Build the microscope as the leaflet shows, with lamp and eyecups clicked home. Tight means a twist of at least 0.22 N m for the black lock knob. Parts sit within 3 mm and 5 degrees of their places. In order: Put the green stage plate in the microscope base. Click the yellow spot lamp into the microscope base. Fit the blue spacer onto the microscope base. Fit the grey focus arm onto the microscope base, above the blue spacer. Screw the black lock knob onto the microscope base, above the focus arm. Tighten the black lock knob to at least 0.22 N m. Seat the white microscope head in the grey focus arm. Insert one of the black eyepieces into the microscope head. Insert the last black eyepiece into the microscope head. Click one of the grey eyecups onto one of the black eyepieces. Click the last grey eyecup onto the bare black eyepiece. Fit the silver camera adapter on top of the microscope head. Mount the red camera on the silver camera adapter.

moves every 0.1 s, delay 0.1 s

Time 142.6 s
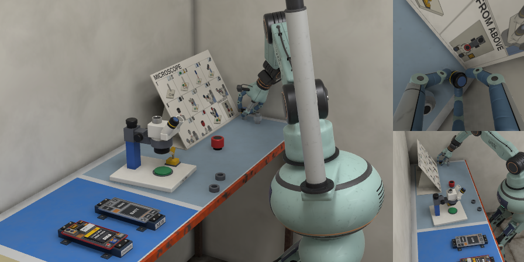C522 R549723864457583536523472593031t500477647i520512647m479512647e569617774

Rt500503498i495497498m506496497
Rt500509496i488493494m515491493
Rt500513495i487492492m517490492
Ri487493493m515491493
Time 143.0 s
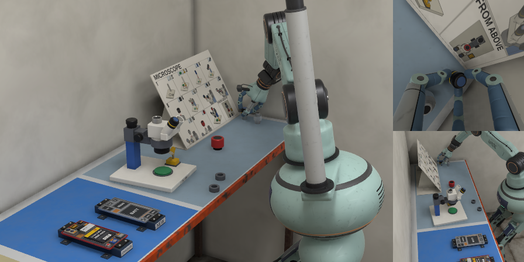C522 R549723864457583536523472593028t500477646i518510646m481511646e569617774

hold
Ri488493494
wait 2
R500492500500498500500
R498482499502496499500
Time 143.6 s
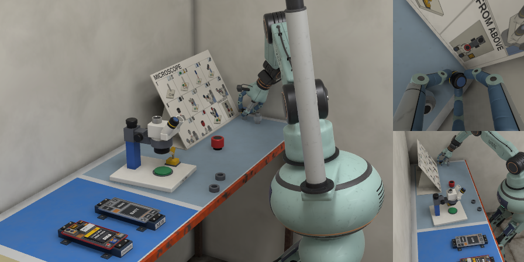C522 R549723864457583536523472593028t500477646i518510646m481511646e569616774

R490474493504492498500
R482471485505487497500
R476470480507484497500t500513495i486491493m516490492
R472472475507483497500t500515493i484490491m518488490
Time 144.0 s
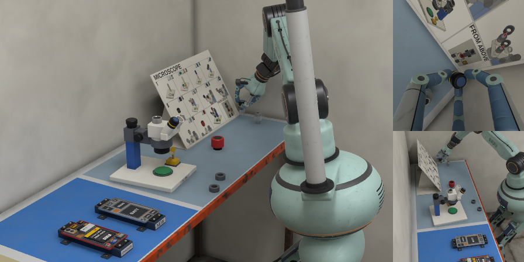C522 R542710859454582535505463593028t500477646i518510646m481511646e566605768

R471476470506482496500t500516493i482489490m520487489
R471477468506482496500
R471478465506482496500
R473479463505483496500
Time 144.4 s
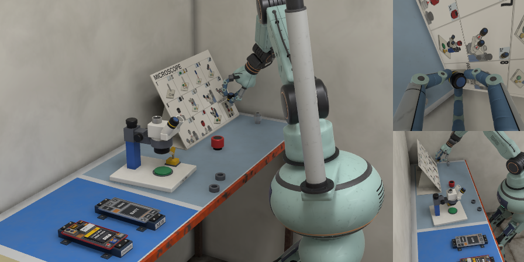C522 R531700847451581531481456588027t500477646i518510646m481511646e560593758

R473480461505482497500
R474481459505482497500
R476482457505482497500
R476481456505482497500
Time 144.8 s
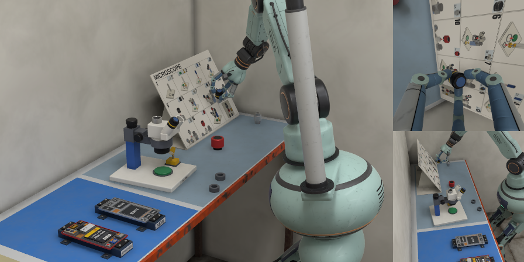C522 R519692829448582524457450575027t500477646i518510646m481511646e556583746

R478482455505482497500
R479483454505482498500
R481484454504482498500
R483484454504482498500
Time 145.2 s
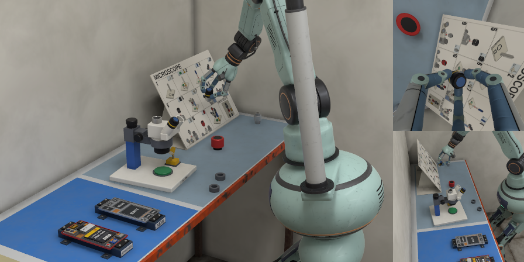C522 R509684809445582517437446556027t500477646i518510646m481511646e553574732

R484485452504481498500
R485485450504481499500
R487486449504481499500
R488486449504481500500
